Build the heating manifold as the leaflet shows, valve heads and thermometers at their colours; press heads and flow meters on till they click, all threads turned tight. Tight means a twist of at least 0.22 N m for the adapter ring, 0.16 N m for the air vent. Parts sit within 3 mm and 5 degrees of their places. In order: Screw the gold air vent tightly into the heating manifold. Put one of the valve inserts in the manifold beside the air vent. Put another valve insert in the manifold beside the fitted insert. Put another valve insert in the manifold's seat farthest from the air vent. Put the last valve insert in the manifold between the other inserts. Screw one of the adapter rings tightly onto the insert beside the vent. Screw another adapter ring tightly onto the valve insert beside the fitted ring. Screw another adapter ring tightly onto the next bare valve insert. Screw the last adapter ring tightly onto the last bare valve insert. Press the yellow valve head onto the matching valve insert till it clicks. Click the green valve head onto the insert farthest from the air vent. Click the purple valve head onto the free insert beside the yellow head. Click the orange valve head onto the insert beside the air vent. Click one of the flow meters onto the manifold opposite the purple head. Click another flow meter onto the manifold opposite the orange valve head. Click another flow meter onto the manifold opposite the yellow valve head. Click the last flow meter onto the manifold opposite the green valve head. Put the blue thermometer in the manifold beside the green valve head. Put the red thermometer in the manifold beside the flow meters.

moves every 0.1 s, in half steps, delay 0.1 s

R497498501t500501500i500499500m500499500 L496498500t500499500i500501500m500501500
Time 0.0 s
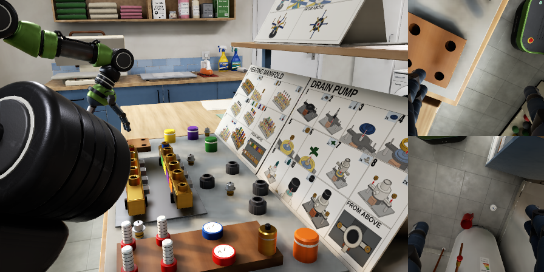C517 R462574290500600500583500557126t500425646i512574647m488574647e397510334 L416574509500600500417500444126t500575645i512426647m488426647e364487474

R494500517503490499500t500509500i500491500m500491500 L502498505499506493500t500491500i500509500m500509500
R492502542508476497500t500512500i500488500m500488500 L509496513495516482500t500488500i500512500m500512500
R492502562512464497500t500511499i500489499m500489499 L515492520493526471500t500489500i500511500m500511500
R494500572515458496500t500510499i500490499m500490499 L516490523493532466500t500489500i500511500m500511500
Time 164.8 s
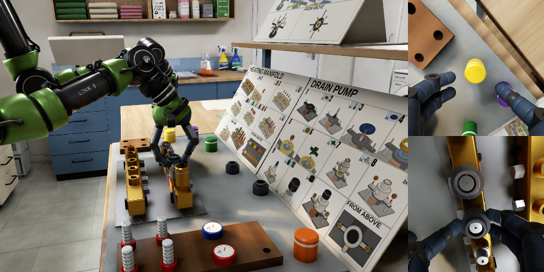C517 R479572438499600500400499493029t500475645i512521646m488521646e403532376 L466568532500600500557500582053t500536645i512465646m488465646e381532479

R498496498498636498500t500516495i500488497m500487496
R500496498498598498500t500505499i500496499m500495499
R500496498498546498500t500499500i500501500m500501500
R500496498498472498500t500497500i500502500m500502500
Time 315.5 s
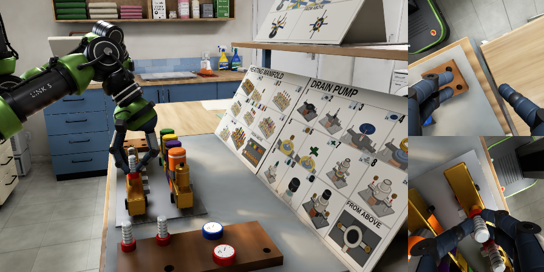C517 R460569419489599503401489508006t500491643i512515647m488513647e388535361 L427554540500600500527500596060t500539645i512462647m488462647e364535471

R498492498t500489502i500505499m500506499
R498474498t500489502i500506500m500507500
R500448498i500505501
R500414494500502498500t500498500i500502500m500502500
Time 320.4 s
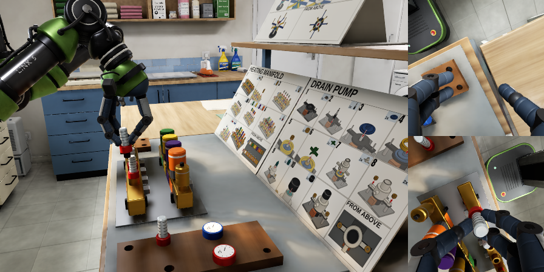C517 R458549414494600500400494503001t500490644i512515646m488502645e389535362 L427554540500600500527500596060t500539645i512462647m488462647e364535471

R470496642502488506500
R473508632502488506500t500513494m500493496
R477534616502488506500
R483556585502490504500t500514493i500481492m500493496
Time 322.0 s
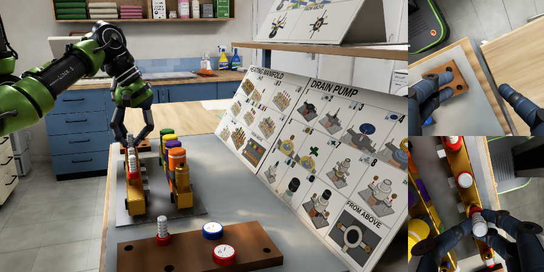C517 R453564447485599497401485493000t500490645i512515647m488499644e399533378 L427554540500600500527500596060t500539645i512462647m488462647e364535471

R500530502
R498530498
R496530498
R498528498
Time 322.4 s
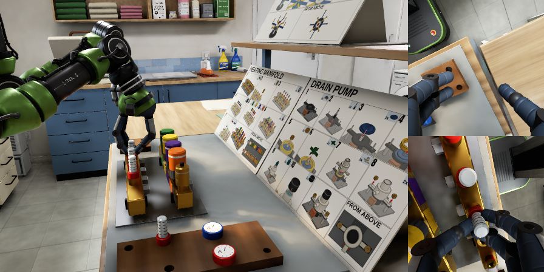C517 R453568447484599497402484493000t500490644i512515647m488500644e399533378 L427554540500600500527500596060t500539645i512462647m488462647e364535471

R498528498t500510496i500483493m500497498
Rt500513493i500484494m500495497
R496516498t500515492i500482494m500494496
R496506498t500517491i500479493m500492496
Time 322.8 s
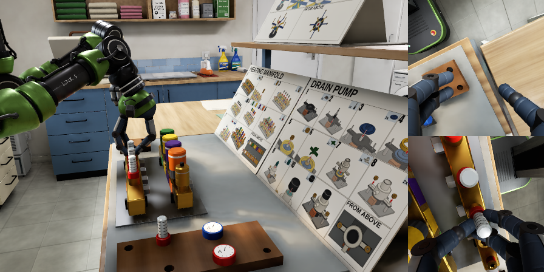C517 R453569447485599497401485493000t500492643i512518646m488499643e399532378 L427554540500600500527500596060t500539645i512462647m488462647e364534471

R496498498t500519490i500477492m500491495
R496492498t500520489i500476492m500490495
R496490498i500476491m500491495
hold
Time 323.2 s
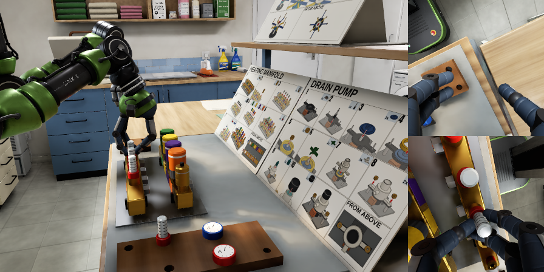C517 R453568447484599496402484493000t500491643i512516647m488497642e399533378 L427554540500600500527500596060t500539645i512462647m488462647e364535471

hold
hold
R496496500t500511495i500488496m500496498
Rt500501500i500499500m500500501
R498500500t500499500i500502500m500502500
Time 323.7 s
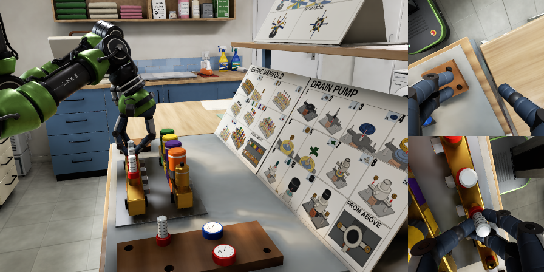C517 R453568447484599497402484493000t500491644i512516647m488497642e399533378 L427554540500600500527500596060t500539645i512462647m488462647e364535471

R498498498t500497500i500503500m500503500
R498478498t500497499i500504499m500504499
R498448498t500494500i500506499m500512501
R500414496498502500500t500493501i500503500m500516503
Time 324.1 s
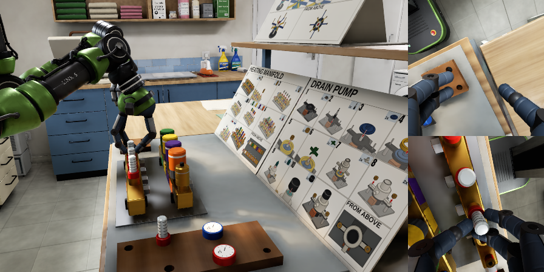C517 R453567447484599497402484493006t500487644i512520647m488501642e399533378 L427554540500600500527500596060t500539645i512462647m488462647e363535471

R503392488500506498500i500501500m500515503
R511398461500510496500t500494501m500512502
R524420430500516494500t500495501m500508502
R534462400500520494500
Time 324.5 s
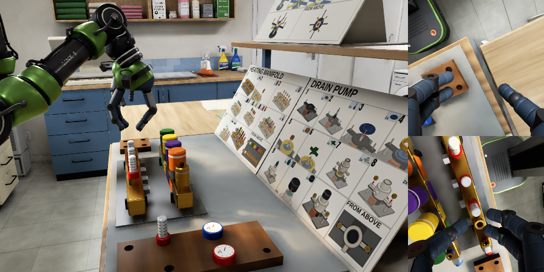C517 R455549443486599498401486498025t500479645i512522647m488519646e402532381 L427554540500600500527500596060t500539645i512462647m488462647e364535471

R539496387500522494500m500503501
R542520379498520494500
R544528377499520492500
R544530379499520492500
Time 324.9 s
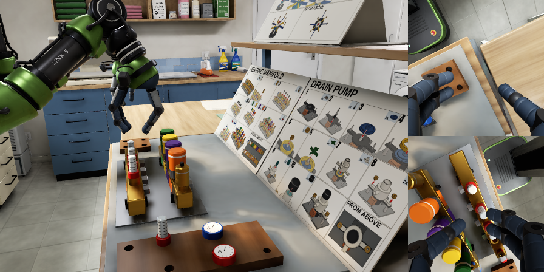C517 R461549426489599500401489508027t500477645i512522647m488522647e399533374 L427554540500600500527500596060t500539645i512462647m488462647e364535471

R544530379501522492500
R544530379499522492500
R544530379499522492500
R542530379499520492500
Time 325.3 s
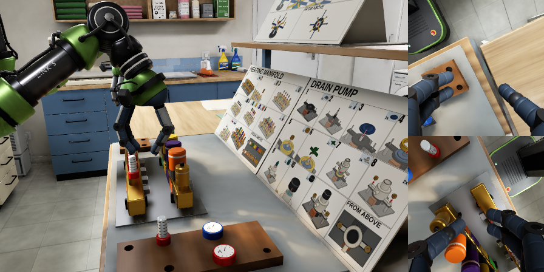C517 R469554406493600501402493521028t500477645i512522647m488522647e393534365 L427554540500600500527500596060t500539645i512462647m488462647e364535471

R542530379499520492500
R544530379497520492500
R541530385497520492500
R533532410497516492500
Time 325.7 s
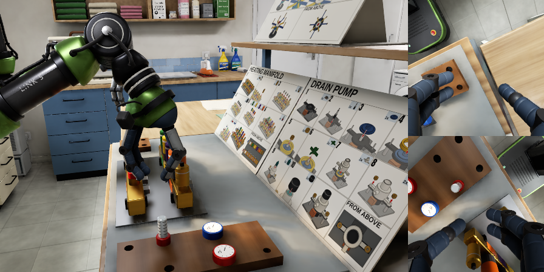C517 R477559385497600501405497532028t500477645i512522647m488522647e387535361 L427554540500600500527500596060t500539645i512462647m488462647e364535471

R521532439498512494500
R511524469
R503514486
hold
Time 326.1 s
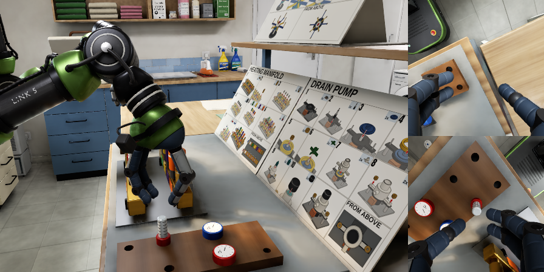C517 R481564375500600501408500539028t500477645i512522647m488522647e385535361 L427554540500600500527500596060t500539645i512462647m488462647e364535471

hold
hold
R498522500
R500546502498500500500
R498568500
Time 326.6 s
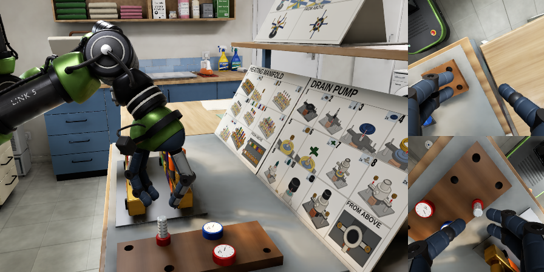C517 R481565375500600500408500538028t500477645i512522647m488522647e384534360 L427554540500600500527500596060t500539645i512462647m488462647e364535471

R498572500t500504500i500496500m500496500
R498564498t500505500i500495500m500495500
R498550500t500505500i500495500m500495500
R500530500t500505500i500495500m500495500
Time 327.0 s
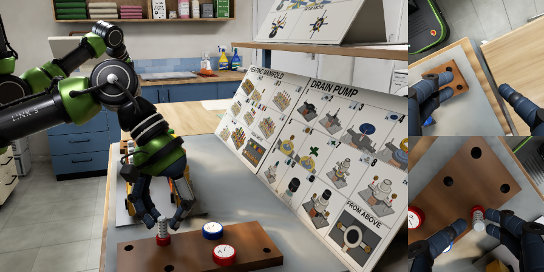C517 R481578375500600499408500538020t500481645i512519647m488518647e382534360 L427554540500600500527500596060t500539645i512462647m488462647e364535471

R498514500t500505500i500495500m500495500
Rt500505500i500495500m500495500
Rt500505500i500495500m500495500
Rt500499500i500495500m500500499
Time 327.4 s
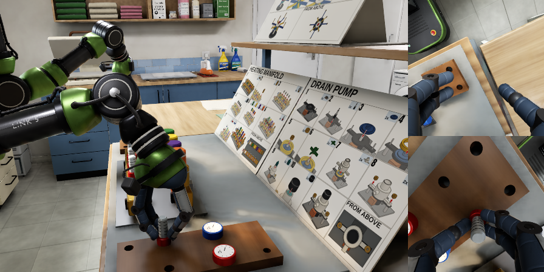C517 R481581375500600499408500539011t500486646i512514647m488514647e382534360 L427554540500600500527500596060t500539645i512462647m488462647e364535471

Rt500506498i500496498m500495498
Rt500516493i500489495m500488495
Rt500523488i500483492m500482493
Rt500523488i500482492m500481492
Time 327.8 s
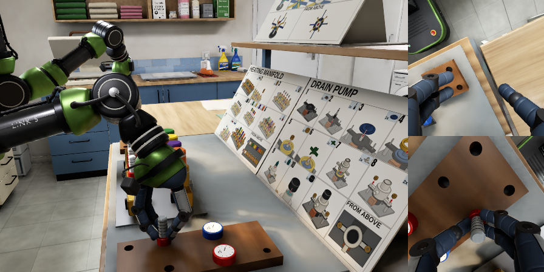C517 R481581375500600499408500538009t500488645i512514647m488513647e382534360 L427554540500600500527500596060t500539645i512462647m488462647e364535471

R500496498t500523486i500479490m500479490
R500474498t500522487
R500446498t500521488
R500410498
